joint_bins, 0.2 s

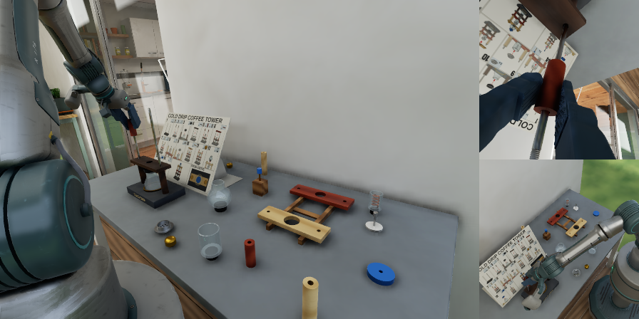R joints -52 30 90 -33 33 55, 524 508 266, 54 21 -82, -35 94 0, 21. Torso joints 84. Base. Camera -23 -320 423, 79 51 -34, 52 -85 -7

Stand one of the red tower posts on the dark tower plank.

128 136 135 113 116 146 41 128 128 128 128
